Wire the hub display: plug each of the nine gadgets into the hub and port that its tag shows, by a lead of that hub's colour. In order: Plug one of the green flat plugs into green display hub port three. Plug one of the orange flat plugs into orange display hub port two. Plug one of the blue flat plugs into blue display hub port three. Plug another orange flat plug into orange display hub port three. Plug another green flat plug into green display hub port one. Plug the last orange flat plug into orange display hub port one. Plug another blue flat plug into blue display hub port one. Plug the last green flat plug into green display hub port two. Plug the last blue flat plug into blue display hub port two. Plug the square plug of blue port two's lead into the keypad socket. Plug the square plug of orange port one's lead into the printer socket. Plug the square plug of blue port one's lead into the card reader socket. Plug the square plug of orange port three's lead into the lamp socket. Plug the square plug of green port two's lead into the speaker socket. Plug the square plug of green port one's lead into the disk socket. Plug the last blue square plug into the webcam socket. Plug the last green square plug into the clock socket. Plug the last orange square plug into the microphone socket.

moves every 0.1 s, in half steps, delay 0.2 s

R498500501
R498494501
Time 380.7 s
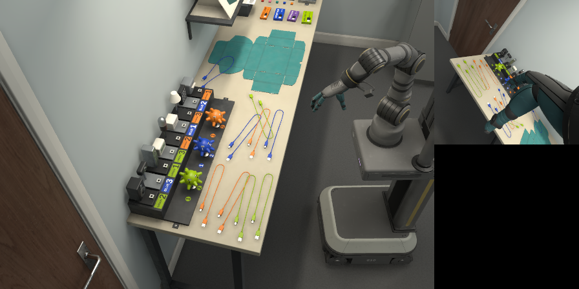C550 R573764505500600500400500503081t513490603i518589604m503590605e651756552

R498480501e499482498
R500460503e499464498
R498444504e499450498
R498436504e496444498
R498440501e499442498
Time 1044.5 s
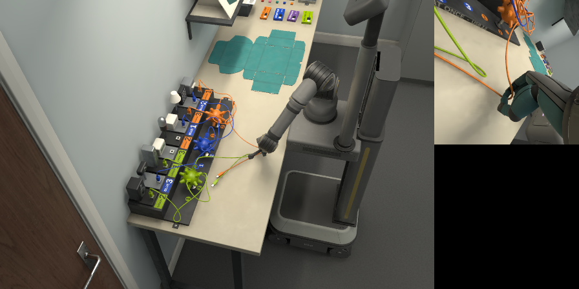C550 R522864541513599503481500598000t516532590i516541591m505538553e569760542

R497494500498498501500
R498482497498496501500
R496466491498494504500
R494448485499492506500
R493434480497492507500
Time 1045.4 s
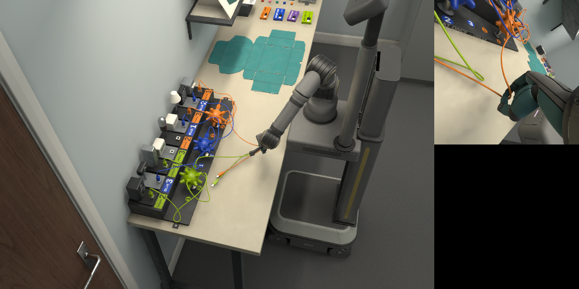C550 R521855538509600502476501597000t516533591i516541591m505538553e573755547

R477428475495488506500
R476430473494486505500
R474430474494486505500
R472430471492486503500
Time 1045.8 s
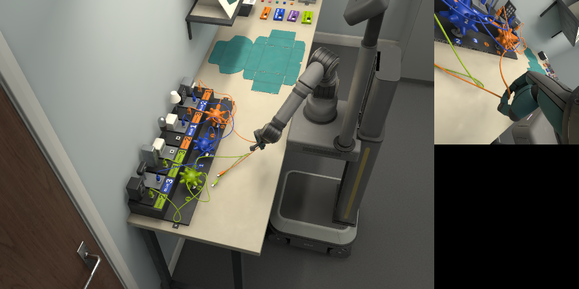C550 R518843534505600499470502595000t516533591i516541591m505538553e575752552

R470432472492486503500
R468434469494486502500
R466438467493488500500
R466440463493488500500
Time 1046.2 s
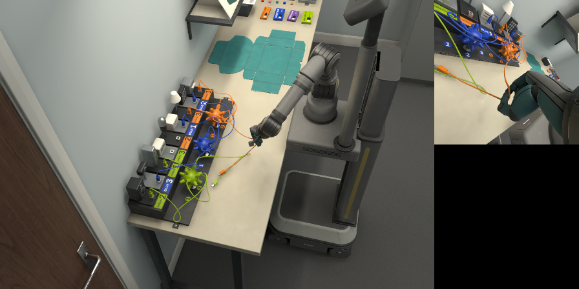C550 R514833529504600496462505593000t516533591i516541591m505538553e576750555

R465440461493488497500
R467446465493490497500
R474458472496492498500
R483470480497494500500
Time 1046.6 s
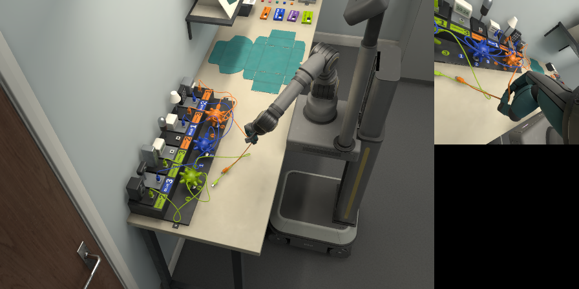C550 R508823523504600493456508590000t516533591i516541591m505538553e575750555

Ri501495497
hold
R499496498
hold
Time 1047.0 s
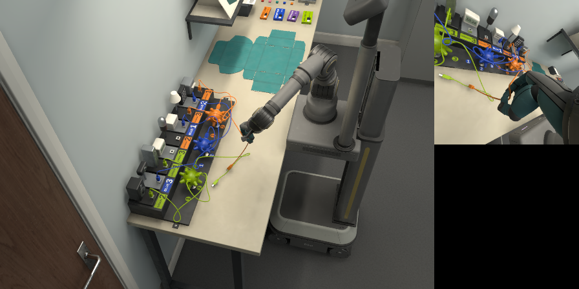C550 R505818520505599491453510588000t516533590i516542591m505538553e574751554

hold
hold
hold
hold
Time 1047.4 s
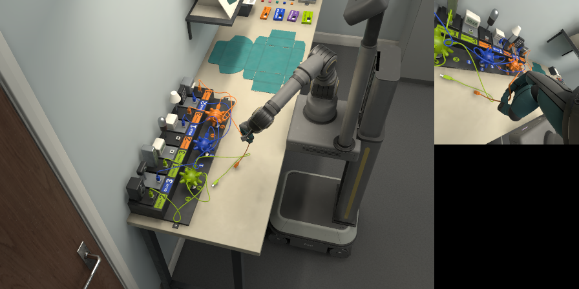C550 R504817519505599491453511588000t516533590i516542591m505538553e574751554

hold
hold
hold
hold
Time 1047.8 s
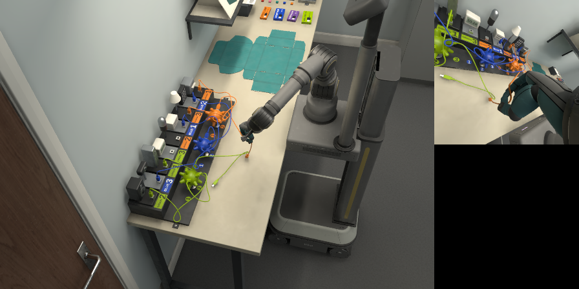C550 R505817519505599491453510588000t516533590i516542591m505538553e574751554

hold
R500498507496500498500
R499496516493498497500
R498492528488496494500
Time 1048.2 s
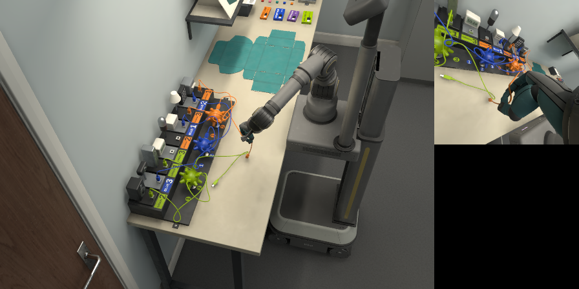C550 R505817519505599491453510588000t516533590i516542591m505538553e574751554

R498490538484494492500
R499488546483494490500
R498488548483494490500
R498490541484496492500
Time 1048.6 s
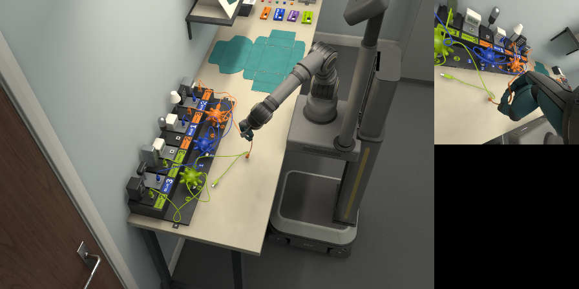C550 R504816522508599486452516586000t516533590i516541591m505538553e574749558

R498492531488496494500
R497494520492498496500
hold
hold
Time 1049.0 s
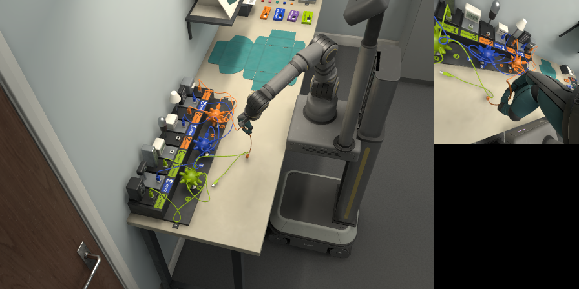C550 R504815528513597478450526583000t516533590i516541591m505538553e575747564

hold
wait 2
R499500506
R497500507 B499502500
R497500510 B498503500
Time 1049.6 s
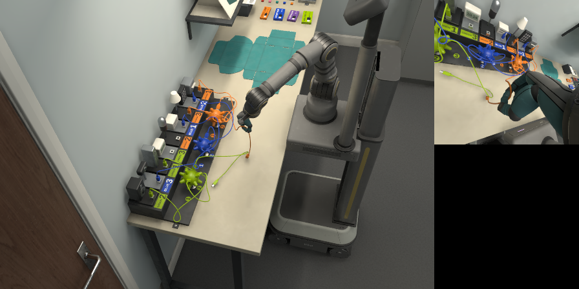C550 R504814529514596476450528582000t516533590i516541591m505538553e576746565

R497498510 B498503500
R497498512 B497503500
R495498516 B497504500
R495498516 B496505500
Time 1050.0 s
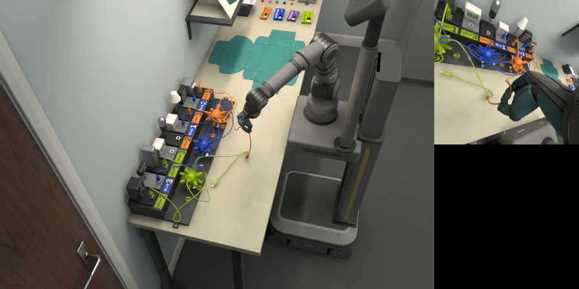C550 R504815529514596476450528582000t516533590i516541591m505538553e576746565

R493500517 B496506500
R494500522 B495507500
R495500524 B495508500
R493500525 B495508500
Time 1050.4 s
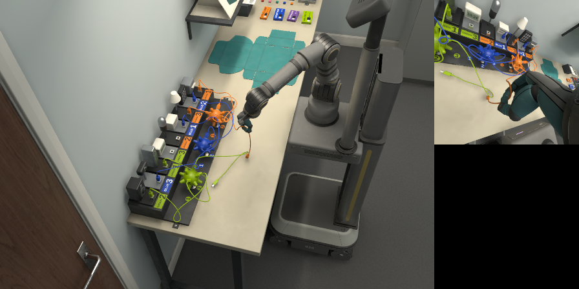C550 R504814528514596476450528582000t516533590i516541591m505538553e577746563

R492498526 B494508500
R490498530 B494509500
R491498531 B493510500
R489500533 B493510500
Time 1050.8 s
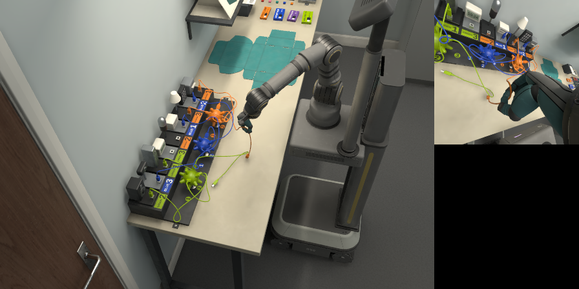C550 R505815528514596476450528582000t516533590i516541591m505538553e578746561

R489500533 B492511500
R489498535 B492511500
R487498537 B492512500
R487498539 B492512500
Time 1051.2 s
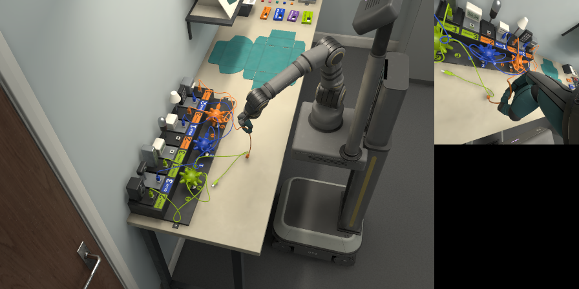C550 R505814528514596476450528582000t516533590i516541591m505538553e580745557

R487500539 B491513499
R488500541 B491513499
R488500541 B491513500
R486500542 B491513500
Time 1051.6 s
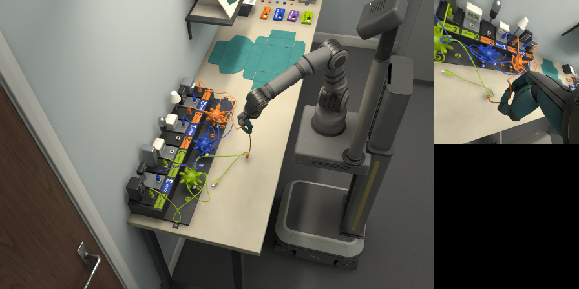C550 R505814528514596476451528582000t516533590i516541591m505538553e582745553

R486498545 B490514500
R486498545 B490515500
R486498545 B490515500
R484500546 B490514500
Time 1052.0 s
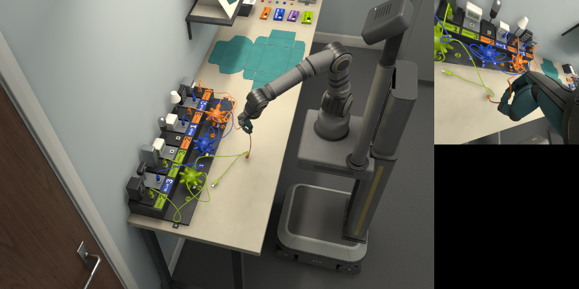C550 R505814527514596476451528582000t516533590i516541591m505538553e584745548

R484500546 B490514500
R485500548 B490515500
R484500546 B490515500
R486500545 B489515500
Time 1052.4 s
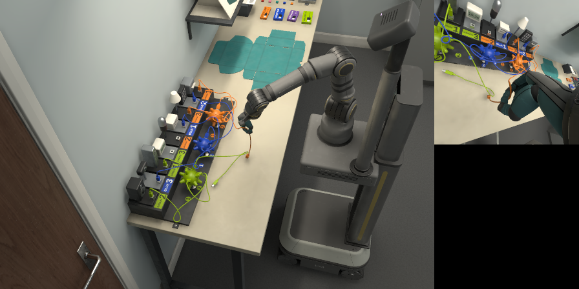C550 R505814527514596476451528582000t516533590i516541591m505538553e587745542

R485498548 B489514500
R486498545 B490514500
R484498546 B490514500
R483500545 B490515499
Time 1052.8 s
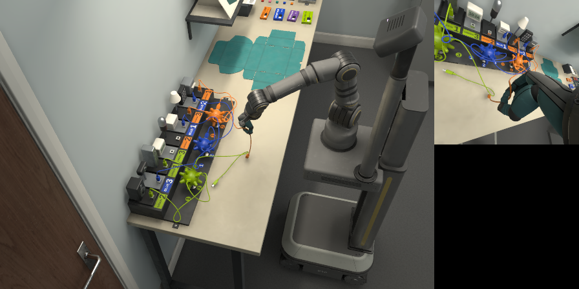C550 R505814527514596476450528582000t516533590i516541591m505538553e589745536

R486500545 B490515499
R486500545 B491514500
R485500543 B491513500
R486500542 B491513500
